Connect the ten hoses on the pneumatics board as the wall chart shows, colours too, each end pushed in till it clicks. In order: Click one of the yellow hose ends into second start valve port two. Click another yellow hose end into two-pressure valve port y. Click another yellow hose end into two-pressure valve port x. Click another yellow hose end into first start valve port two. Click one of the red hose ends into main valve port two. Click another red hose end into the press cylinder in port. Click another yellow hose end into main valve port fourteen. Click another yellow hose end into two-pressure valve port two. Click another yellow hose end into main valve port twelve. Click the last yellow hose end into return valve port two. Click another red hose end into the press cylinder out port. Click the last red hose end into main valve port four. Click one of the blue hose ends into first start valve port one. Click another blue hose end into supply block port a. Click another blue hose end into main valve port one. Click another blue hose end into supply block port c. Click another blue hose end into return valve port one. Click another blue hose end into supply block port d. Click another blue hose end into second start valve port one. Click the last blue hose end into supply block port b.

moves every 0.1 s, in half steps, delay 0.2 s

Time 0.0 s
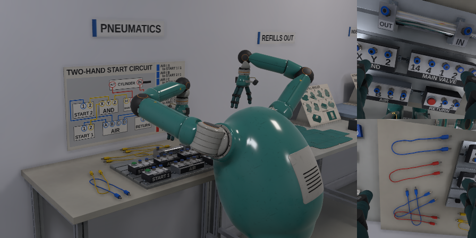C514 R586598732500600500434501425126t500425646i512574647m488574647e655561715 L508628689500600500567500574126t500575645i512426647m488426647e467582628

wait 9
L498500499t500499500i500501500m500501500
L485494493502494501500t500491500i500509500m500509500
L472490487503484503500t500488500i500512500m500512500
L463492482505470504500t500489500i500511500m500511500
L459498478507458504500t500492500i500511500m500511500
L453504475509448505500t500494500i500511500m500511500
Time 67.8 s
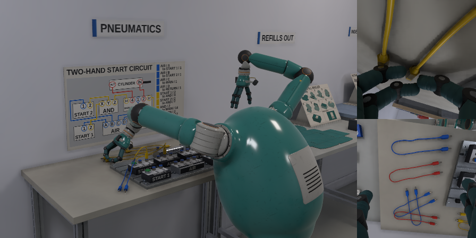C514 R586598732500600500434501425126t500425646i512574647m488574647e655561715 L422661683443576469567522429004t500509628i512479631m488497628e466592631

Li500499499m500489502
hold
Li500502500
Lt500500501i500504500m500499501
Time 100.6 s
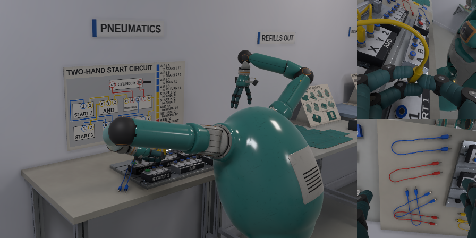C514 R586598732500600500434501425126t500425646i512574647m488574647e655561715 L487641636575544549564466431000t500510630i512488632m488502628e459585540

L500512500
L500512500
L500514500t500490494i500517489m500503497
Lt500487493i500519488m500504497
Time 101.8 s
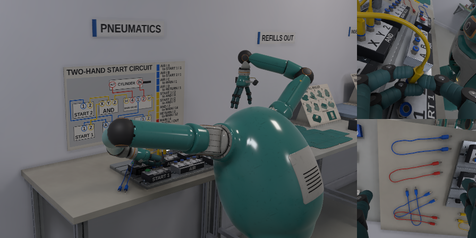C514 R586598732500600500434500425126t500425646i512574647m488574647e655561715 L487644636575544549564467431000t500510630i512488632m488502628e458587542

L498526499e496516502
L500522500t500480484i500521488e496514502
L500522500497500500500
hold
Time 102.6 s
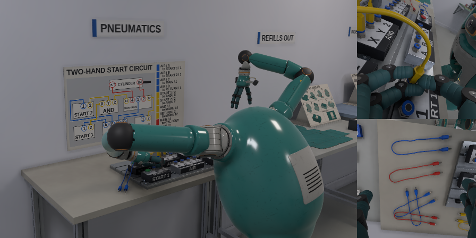C514 R586598732500600500434500425126t500425646i512574647m488574647e655561715 L487646636576544549564467431000t500510630i512488631m488503627e458590541

L500500500
L500500500
hold
Lt500482485i500521488m500507494
Lt500485489i500518491m500505496
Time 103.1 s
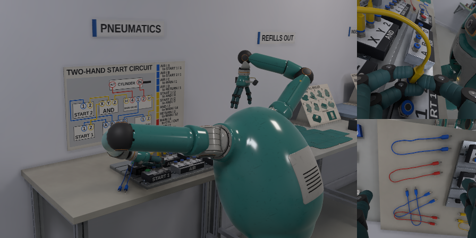C514 R586598732501600500434501425126t500425646i512574647m488574647e655561715 L487646636575544548564466431000t500509630i512488632m488503628e458590541

Li500517491m500504496
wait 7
R494518495499494504500t500504500i500496500m500496500 Lt500489492i500513493m500503497
R489538488497486510500t500512500i500488500m500488500 L498500499t500496498i500505498m500501499
R485554484492476519500 L497496497t500501500i500499500m500499500
R482566482491466526500t500510499i500490499m500490499 L490490494t500502500i500498500m500498500
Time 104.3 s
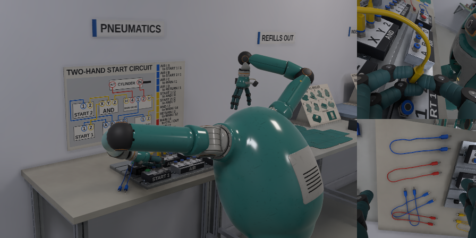C514 R585601731498600500436499423126t500428646i512571647m488571647e656562715 L487646636575544549564466431000t500509630i512488632m488502628e458590541

R480576477491460532500t500507499i500489499m500489499 L473478482t500504500i500497500m500496500
R480582475493456536500t500506500i500489500m500489500 L454464471t500504499i500496499m500495500
R478588476496454541500t500506500i500488500m500488500 L442448461496498502500t500509499i500492499m500483501
R478590476498456543500t500506500i500487496m500487496 L440438457489492504500t500507499i500495499m500484502
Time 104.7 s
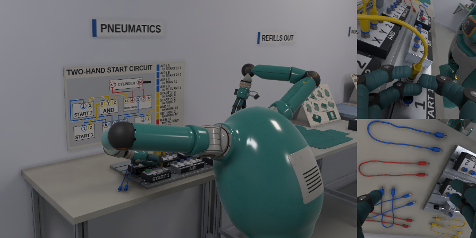C514 R581614728483598492456485412100t500440645i512557647m488557647e662565711 L484644634575544549564466431002t500512631i512486632m488500628e459588539

R478594473501456545500t500508500i500488493m500488493 L454434455472482508500i500499499m500487502
R477596475505458546500t500508500i500486485m500486485 L470436458458470512500t500501500
R480596477508462543500t500509498i500488488m500488488 L475442458453462515500
R484586481507470535500t500509494i500489492m500489492 L475448458453458515500
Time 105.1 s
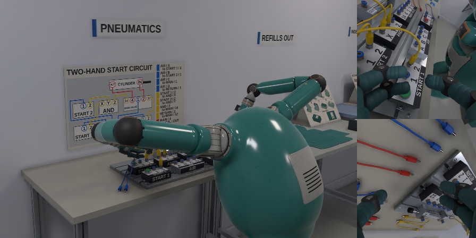C514 R575636721455586478499475403073t500449645i512539641m488539641e668568706 L471630624568555549572460444021t500520630i512480631m488484630e465583532

R491554489504484520500t500509490i500490497m500490497 L474454457456454515500
R495522496t500511487i500493499m500493499 L472456453457450516500
R500504497502498501500t500511490i500495500m500495500 L472456450462448517500
Rt500509494i500495500m500495500 L473458451466448518500e528496479
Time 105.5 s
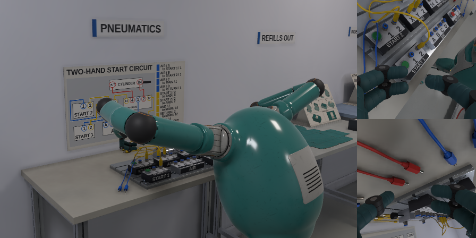C514 R571650718442576472521481404046t500461638i512525631m488525631e668574710 L465619614544578545590458485021t500520630i512481631m488482630e475578524

Rt500507498 L473460451469446521500
Rt500506500i500497500m500497500 L472462453472444521500
Rt500507500 L471464451476444522500
Rt500504499i500499499m500499499 L472466453481446523500
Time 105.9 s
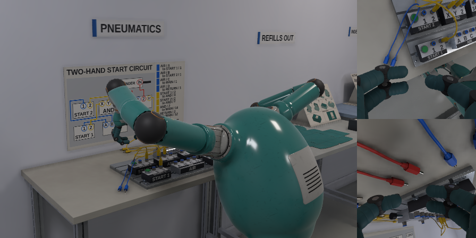C514 R571650718442576472522481404030t500473630i512520631m488520631e668574710 L458610603514592536591474531021t500520630i512481631m488482630e482576518

Rt500507497i500495498m500495498 L475468458483450523500
Rt500500499i500499500m500499500 L479474463489458519500
Rt500504499i500496499m500496499 L480478468494472513500e511500493
Rt500501502i500502501m500502501 L482482472496484507500
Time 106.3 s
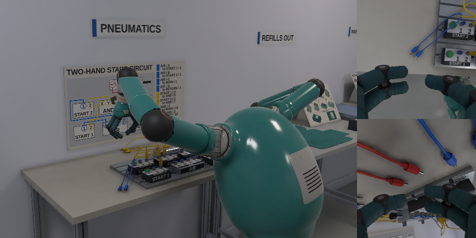C514 R571650718442576472522481404022t500479629i512518630m488518630e668574710 L452604594489596525577493564021t500520630i512481631m488482630e487574516

L489490482
L497498495499498502500
hold
hold
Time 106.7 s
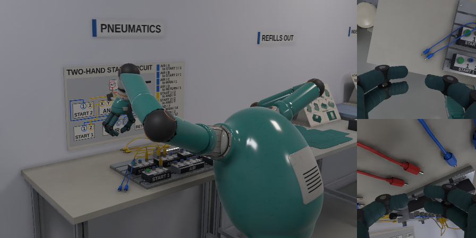C514 R571650718442576472522481404019t500481630i512518630m488518630e668574710 L448600588479596519567499574021t500520630i512481631m488482630e489573515

R499528502500498500500 L500500500
R500552503501496498500
R500550503
R500534500
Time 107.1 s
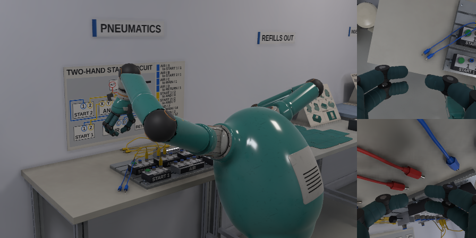C514 R571654718442576471523481405020t500481630i512518630m488518630e667574711 L448600588479596519567500574021t500520630i512481631m488482630e489573515

R501522498
R500516500
hold
hold
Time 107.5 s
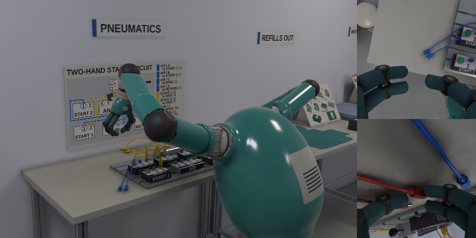C514 R571661718443577471524482405020t500481630i512518630m488518630e665576716 L448600588479596519567500574021t500520630i512481631m488482630e489573515

Rt500504500i500497501m500496500
Rt500505500i500496501m500495500
Rm500495500
Rt500503500i500496501m500495500
Rt500503500i500495501m500495500
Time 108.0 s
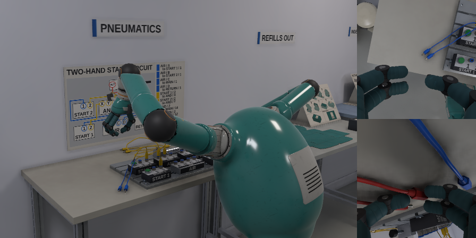C514 R571662718443577471524481405015t500484630i512518630m488516631e664576716 L448600588479596519567500574021t500520630i512481631m488482630e489573515

Rt500503500m500495500
Rt500503500i500500501m500495500
Rt500504500i500501500m500495500
Rt500504500m500496500
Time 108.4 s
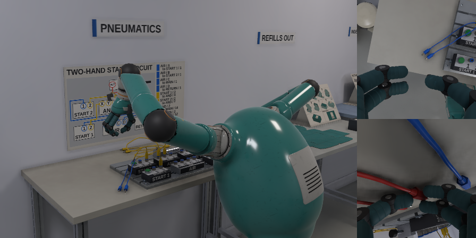C514 R571661718443577471524481405008t500488630i512516630m488510631e664576716 L448600588479596519567500574021t500520630i512481631m488482630e489573515

Rt500504500m500497500
Rt500505496i500494498m500496497
Rt500511491i500488495m500491494
Rt500515486i500483492m500487490
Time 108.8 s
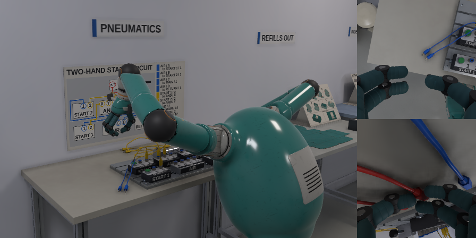C514 R571662718443577471524482405003t500492630i512518630m488505631e664576717 L448600588479596519567500574021t500520630i512481631m488482630e489573515

Rt500513489m500489492
Rt500514490i500481492m500490494
hold
Ri500481491
